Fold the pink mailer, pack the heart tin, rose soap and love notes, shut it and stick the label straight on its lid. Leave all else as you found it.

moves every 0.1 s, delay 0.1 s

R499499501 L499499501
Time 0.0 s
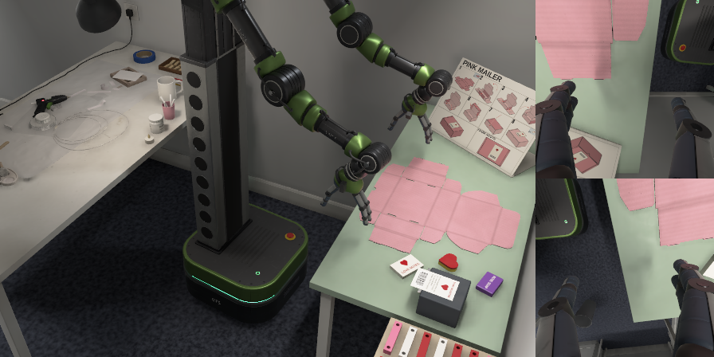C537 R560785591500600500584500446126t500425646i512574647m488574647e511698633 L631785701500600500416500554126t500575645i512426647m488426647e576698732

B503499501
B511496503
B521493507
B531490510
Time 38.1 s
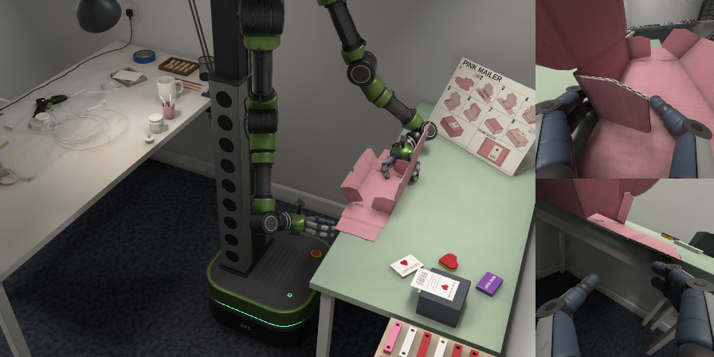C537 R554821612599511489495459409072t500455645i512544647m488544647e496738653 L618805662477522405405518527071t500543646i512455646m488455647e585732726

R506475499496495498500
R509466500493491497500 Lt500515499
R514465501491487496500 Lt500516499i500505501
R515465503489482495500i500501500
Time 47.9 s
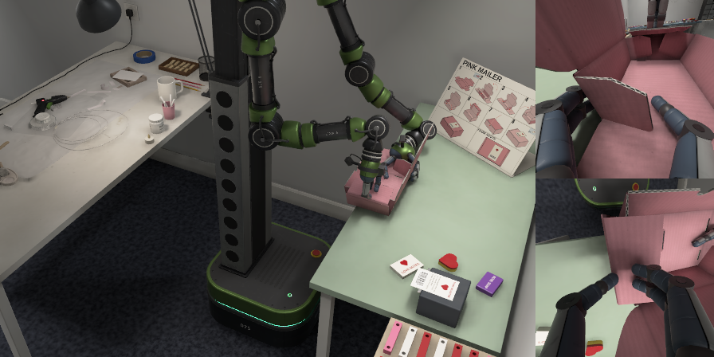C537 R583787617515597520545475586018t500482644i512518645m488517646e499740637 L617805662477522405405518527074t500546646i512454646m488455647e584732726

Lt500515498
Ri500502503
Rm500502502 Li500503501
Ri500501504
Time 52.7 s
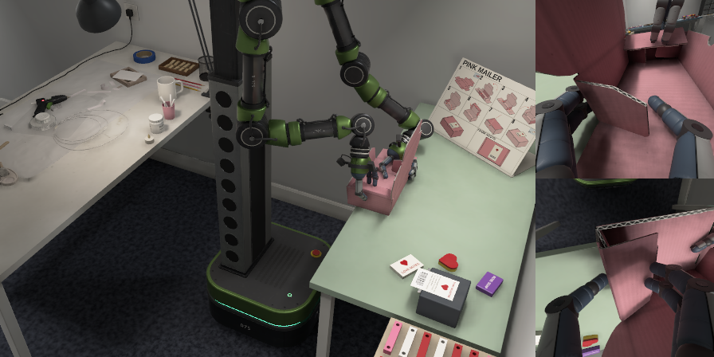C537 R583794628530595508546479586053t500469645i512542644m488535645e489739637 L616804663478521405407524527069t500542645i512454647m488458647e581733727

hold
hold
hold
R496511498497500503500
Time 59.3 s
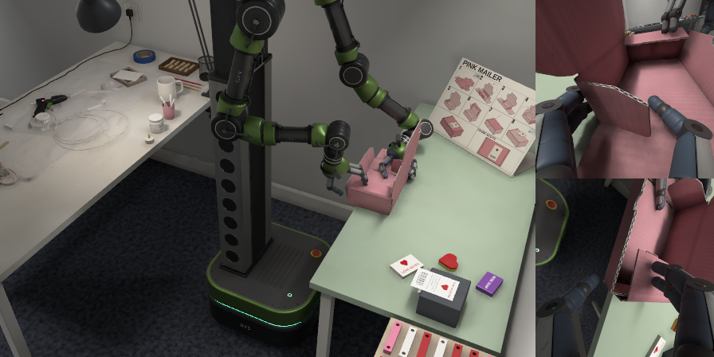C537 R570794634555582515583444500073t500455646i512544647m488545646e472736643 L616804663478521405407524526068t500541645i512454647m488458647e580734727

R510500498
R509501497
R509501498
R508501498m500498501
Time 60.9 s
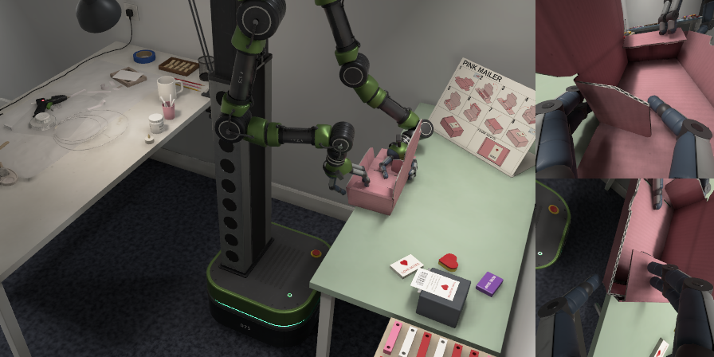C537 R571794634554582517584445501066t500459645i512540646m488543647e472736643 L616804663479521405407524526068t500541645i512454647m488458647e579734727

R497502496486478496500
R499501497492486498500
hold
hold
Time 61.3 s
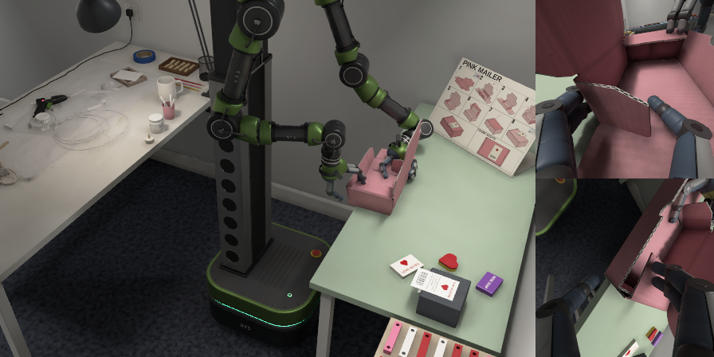C537 R569795632555582517575442531072t500455645i512544646m488545647e467735642 L616804663479521405407524526068t500541645i512454647m488458647e580734727

hold
Rm500499500 L500500500500500500500
hold
hold
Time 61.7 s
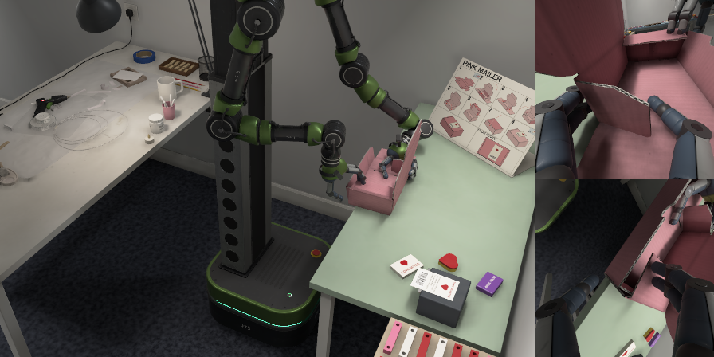C537 R569795632555582517575442533073t500455645i512544646m488545647e467735642 L616804663478521405406523526068t500541645i512454647m488458647e580734727

Rm500499500
hold
R499500500500499500500m500499500
R502499497498491501500 L499504501501500497500
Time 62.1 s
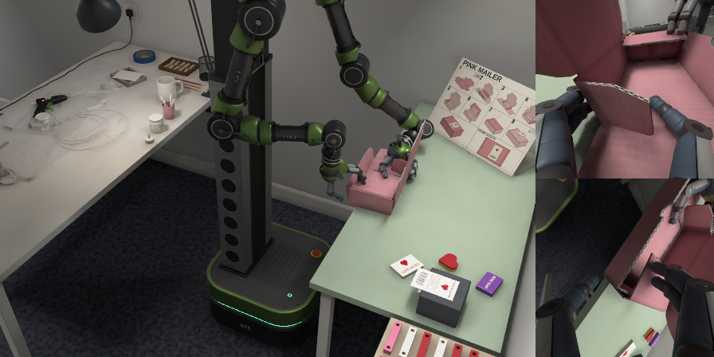C537 R569795632555582517575442533072t500455645i512544646m488545647e467735642 L616804663478521405406523526070t500543645i512455647m488458647e579734727

R506498493496482503500 L499507501501500495500
R513497490500484506500m500499500 L499508501502500495500
R518497489505494509500
R523497490510508511500 L501508500
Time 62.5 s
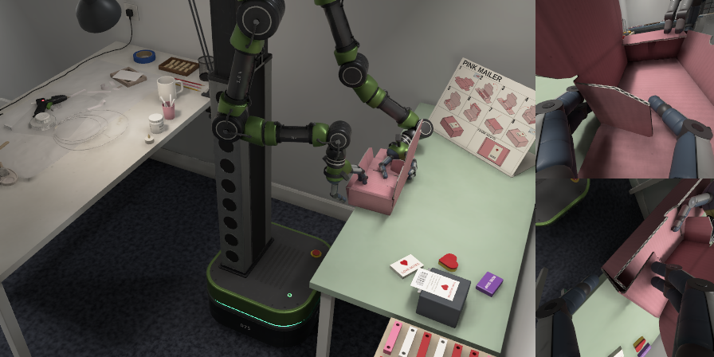C537 R571795630549584524571446545072t500455645i512544646m488544646e471736642 L615804663479521405407525526068t500541645i512455647m488458647e579734727

R523496492513517510500 L502508500501500496500
R516494493514517504500
R507491493515513496500
R500491492513514491500m500500501
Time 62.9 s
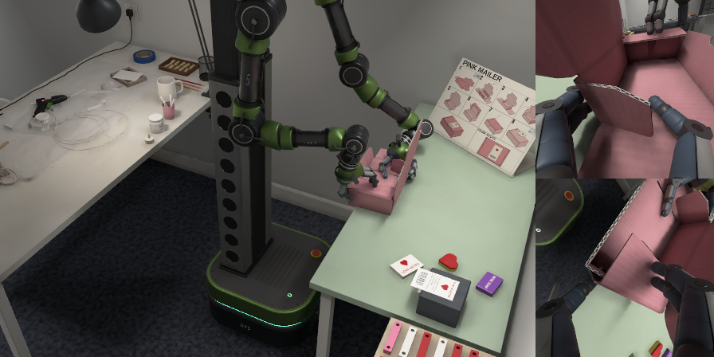C537 R578793628545585528581448527072t500455645i512544646m488544646e484739641 L615804663478521405407524527069t500542645i512455647m488458647e579734727

R498493492510520491500m500501500
R498497491509525493500
R499500491509528495500t500502500
R498504491513526495500
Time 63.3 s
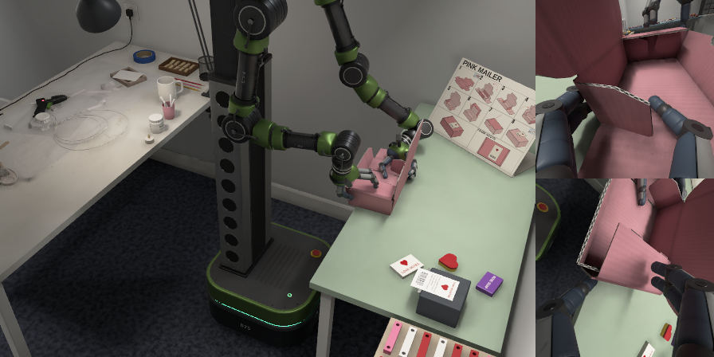C537 R577791624561575527578437499074t500453645i512544646m488545647e480738645 L615804663478521405407524527069t500542645i512455647m488458647e580734727

R498507490516522495500
R498510491520510496500t500503500m500499500
R500511493523497496500
R502511495522486496500t500501501
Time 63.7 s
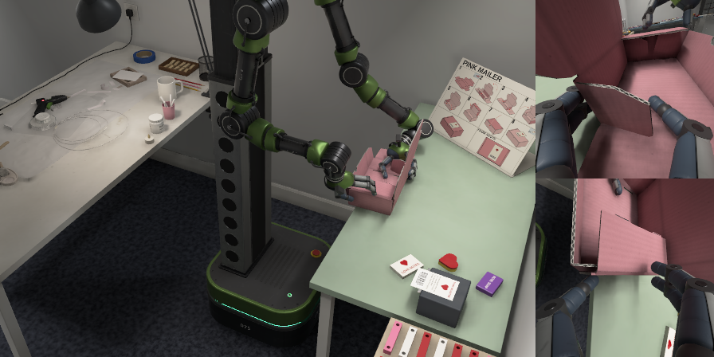C537 R577793621570567527572437470072t500455645i512544646m488545647e478737649 L615804663478521405407524527069t500542645i512455647m488458647e579734727

R504510497520482497500
R503506499513485498500
R502503500
Rt500499500
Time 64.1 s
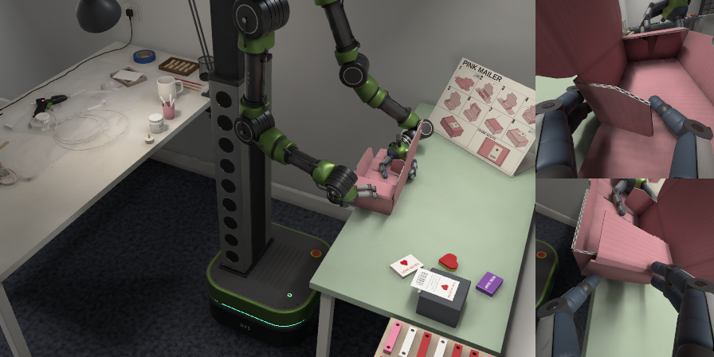C537 R577795620565556551575440470071t500456646i512544646m488544647e490739643 L616804663478521405407524527069t500542645i512455647m488458647e579734727

hold
hold
Rt500499499
R498500502500499502500t500497499i500503500m500501500
R492499504500497504500m500502500
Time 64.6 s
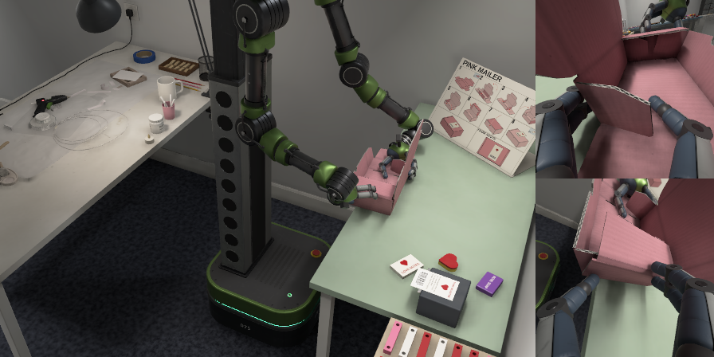C537 R577796620565555553575440471072t500455646i512544646m488545646e491740642 L616804663478521405407524527069t500542645i512455647m488458647e580734727

R485499507500496505500t500498500
R481499509500499504500
R481500512501505504500
R485499514503512506500
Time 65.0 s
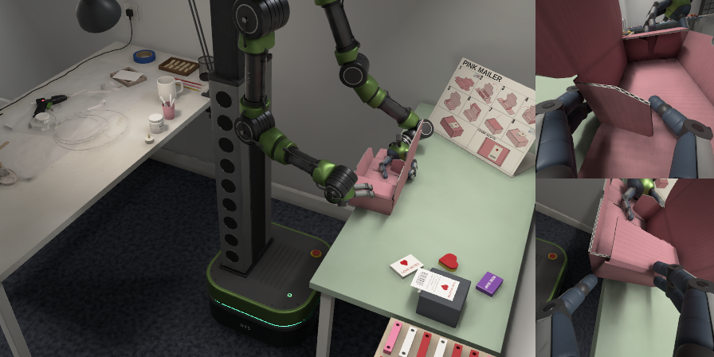C537 R574795622561558554578443473077t500453645i512546646m488548646e490739643 L616804663478521405407524527069t500542645i512455647m488458647e579734727

R492497515505519508500m500498500
R498496514506523510500
R503496512508524510500
R506496510510524508500m500497500
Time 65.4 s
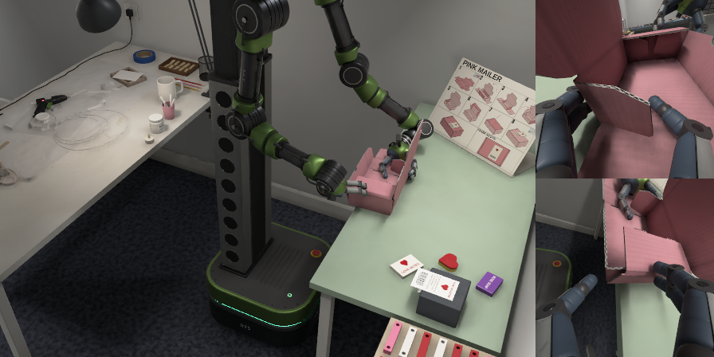C537 R569795626564560547576450459078t500452645i512546646m488548646e483738650 L616804663478521405407524527069t500542645i512455647m488458647e580734727

R506497508509520505500m500497501
R504499505506512503500m500497501
R503500502503505501500m500497501
hold
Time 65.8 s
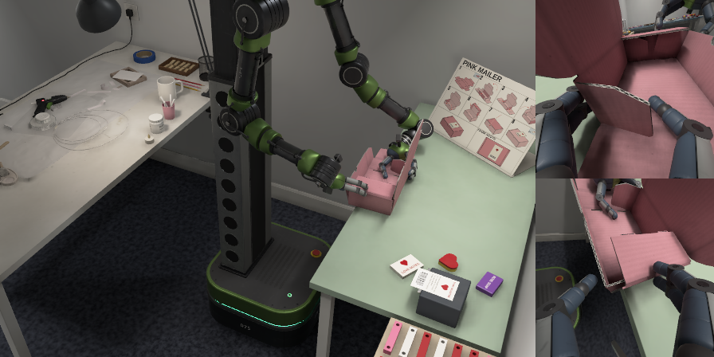C537 R571793629570562534565462434078t500452645i512546646m488547647e478737653 L616804663478521405407524527069t500542645i512455647m488458647e579734727

R502501500m500496500
hold
Rt500504500i500496500m500495500
R502501500501500500500t500506500i500494500
R504501499502500500500
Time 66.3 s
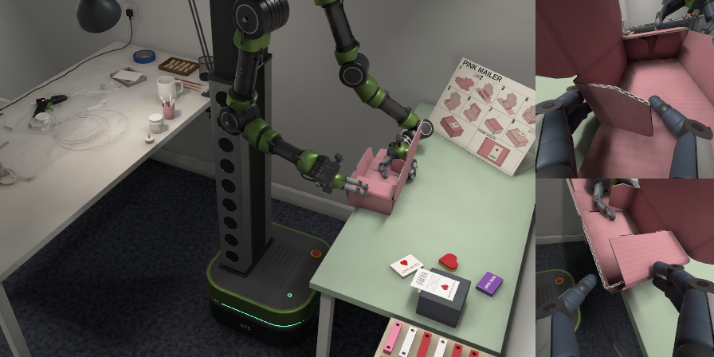C537 R571793629571562534564463433076t500453645i512546646m488547647e478737653 L616804663478521405407524527069t500542645i512455647m488458647e579734727

R506501499504500499500t500504500i500496500
R507501498504499499500m500495500
R508501498505499498500t500501500m500495500
R508501498505500498500t500507500i500495500
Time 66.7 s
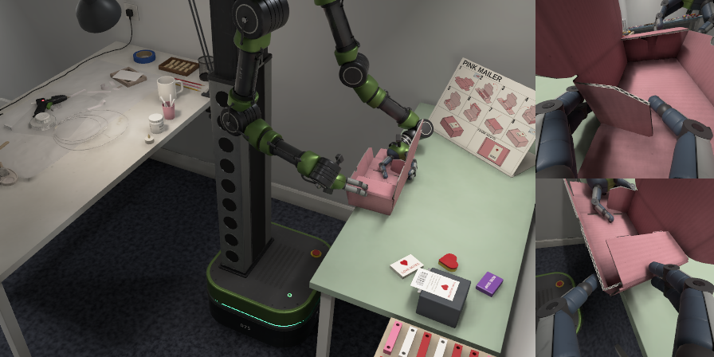C537 R572793629572560536564464432067t500458645i512540646m488544647e479737652 L615804663478521405407524527069t500542645i512454647m488458647e579734727

R508501498505500498500t500514498i500490499m500491499
R507501498t500515497i500490499m500491499
R506502498502500499500t500508499i500495500m500495500
R504504499t500505500i500495500m500495500
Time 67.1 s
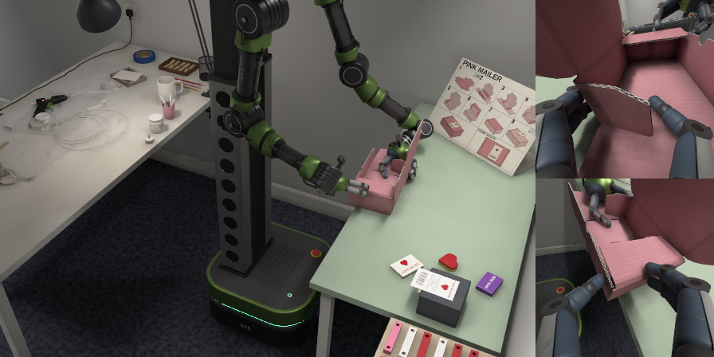C537 R574793628573556539563466430055t500465645i512535646m488539646e482738651 L615804663478521405407524527069t500542645i512455647m488458647e579734727

R503506499t500504500
R503507500t500503500i500497500m500497500
R503509500t500502500
R504511500t500501501i500498500m500498501
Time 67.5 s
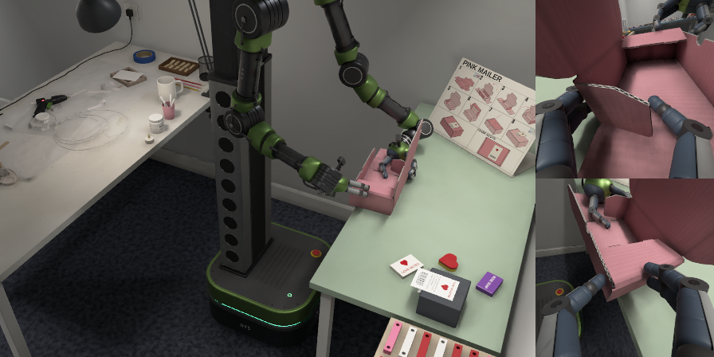C537 R574793628574555539562466429053t500466644i512534646m488538646e482738650 L615804663478521405407525527068t500541645i512454647m488458647e580734727

Rt500500501m500498501 L501508500
Ri500498500
Ri500499500
Rt500501500m500498501
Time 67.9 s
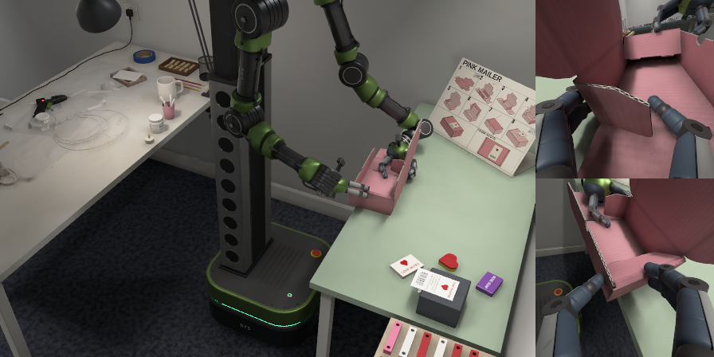C537 R574794628574554539562466430055t500465645i512534646m488540646e482738650 L615804663479521405407525526068t500541645i512454647m488458647e579734727

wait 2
R502509500
R501511500
Rt500501500
R501510500
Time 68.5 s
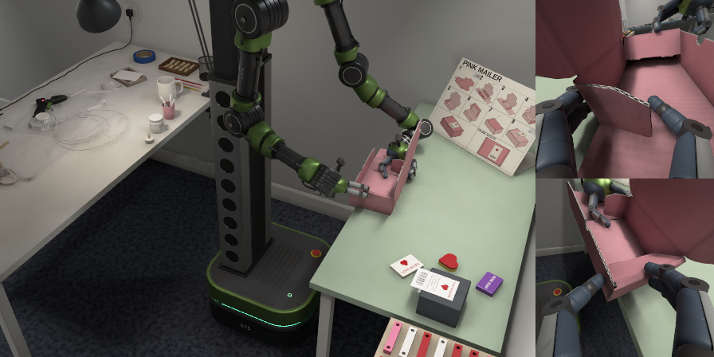C537 R574794628575554539562465430056t500464645i512535646m488540646e482738651 L615804663479521405407525526068t500541645i512454647m488458647e579734727

hold
hold
hold
L502499504504492496500t500503501i500502500m500499500
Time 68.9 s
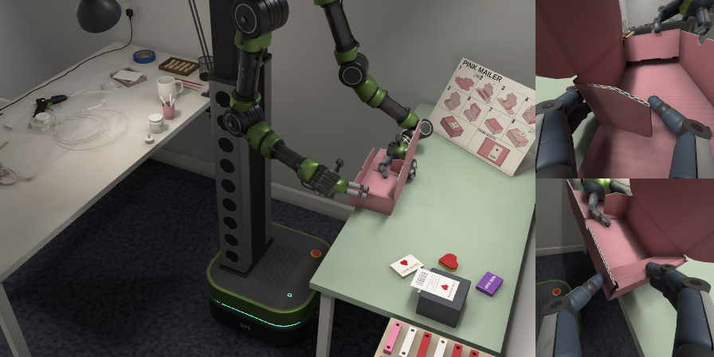C537 R574795628575554538561464430058t500464645i512536646m488543646e482738651 L615804663479521405407525526068t500541645i512454647m488458647e579734727

L501491509506485495500t500506501i500499500m500496500
L500487516506480490500t500509500i500496500m500493500
L500485521504479485500t500509500i500495500m500493500
R501508500502499503500 L500487525504479481500i500496500m500495500
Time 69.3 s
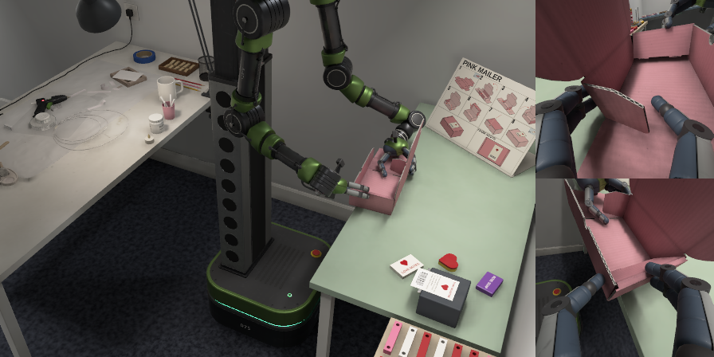C537 R574795628575554538561465430058t500464645i512536646m488543646e481738651 L616802665492527404405527516076t500546646i512452647m488454647e565738731

L501488528504479479500
L503487532504482478500
L507485535504487478500
L511484532505500477500
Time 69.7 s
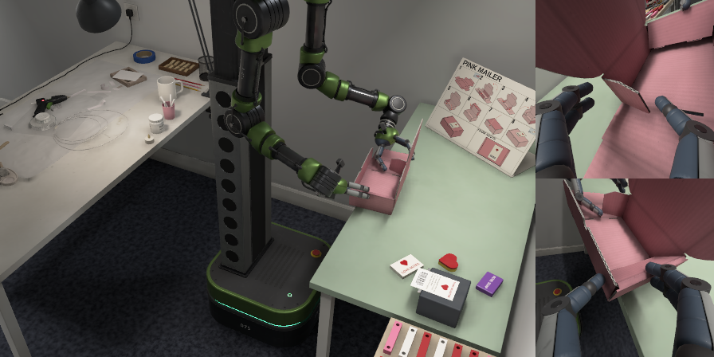C537 R574795628575554539562465430058t500464645i512536646m488543646e482738651 L617797676524530408414551494085t500552646i512449647m488450647e542740736

L512483526508515476500
L506484518513527477500
L497485510518533478500
L484487499522535481500
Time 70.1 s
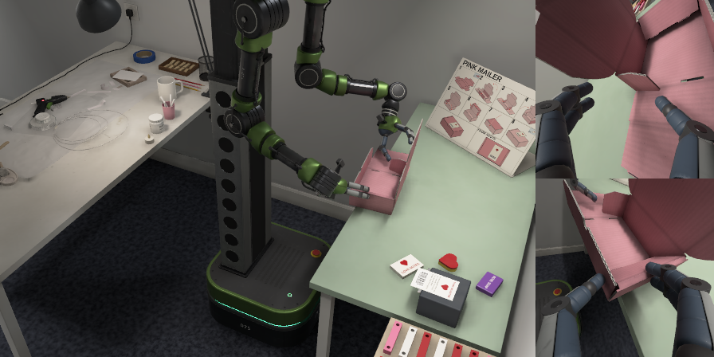C537 R574795628575554539562465430059t500464645i512536646m488544646e482738651 L620792685520531407430571508086t500552646i512449647m488450647e538739735

L475488488525535482500
R501507500 L470488474525534482500
L471486461524534481500
L476485448521532481500
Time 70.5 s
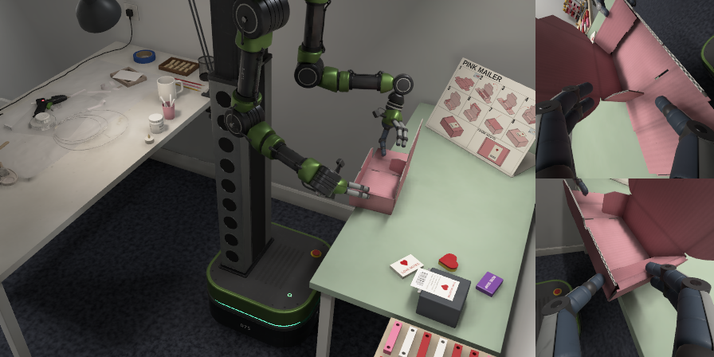C537 R574795628575554539562465430059t500464645i512536646m488543646e482738651 L611788681491557419464574557086t500552646i512449647m488450647e539739737

L480485438519529481500
L481487431516523481500
L479490428515517481500
L479493427514512481500
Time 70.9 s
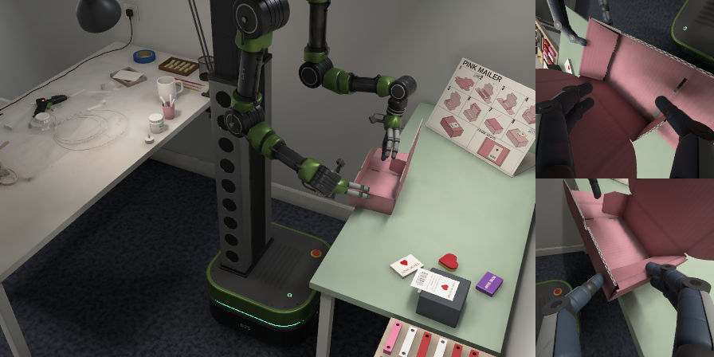C537 R574795628575554539562465430058t500464645i512536646m488543646e482738651 L603783661483577439502562578086t500552646i512449647m488450647e546740736

L480497429513510482500
L483499431512511484500
L485500435512512486500
L488498441511513488500
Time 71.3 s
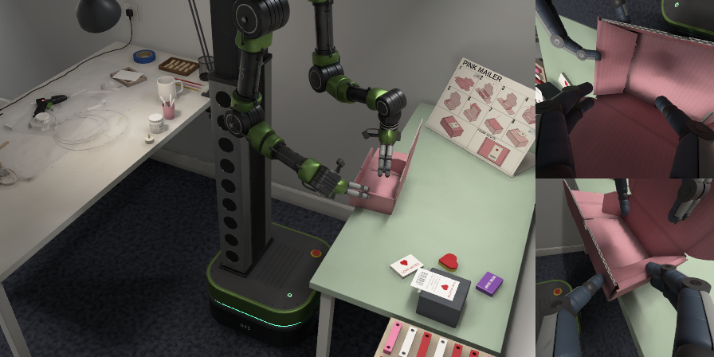C537 R574795628575554539562465430058t500464645i512536646m488543646e482738651 L597783640492587452522548585086t500552646i512449647m488450647e554739725

L490497450510512490500
L494497467
L497499484503504497500
L500500496
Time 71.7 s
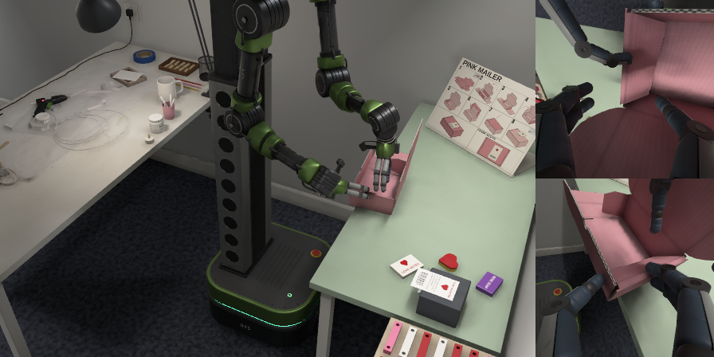C537 R574795628575554539562465430058t500464645i512536646m488543646e482738651 L594782622498593464540534585086t500552646i512449647m488450647e558735708

hold
hold
hold
hold
L501501501
